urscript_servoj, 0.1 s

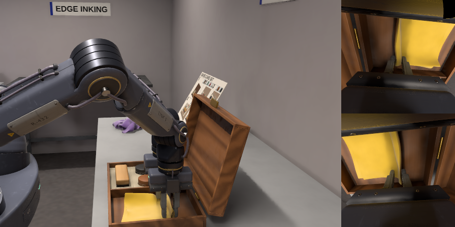R joints -2 62 21 82 -49 55 -42, 529 -57 882, 0 0 -100, 100 0 0, 20. L joints 6 66 36 82 -62 63 -35, 529 53 883, -1 0 -100, -100 0 1, 20. Torso joints 583. Base. Camera 374 -911 1366, 17 96 -24, 98 -18 1
servoj([-0.0381, 1.0796, 0.3598, 1.4357, -0.8485, 0.9513, -0.7301]) # right
rq_move(209) # right
servoj([0.1061, 1.1572, 0.6227, 1.4295, -1.0875, 1.0988, -0.6151]) # left
rq_move(209) # left
set_torso([0.583])
set_base([0.000, 0.000, 0.0000])

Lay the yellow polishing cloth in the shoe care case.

servoj([-0.0385, 1.0786, 0.3598, 1.4369, -0.8489, 0.9505, -0.7291]) # right
servoj([0.1045, 1.1572, 0.6218, 1.4310, -1.0884, 1.0973, -0.6127]) # left
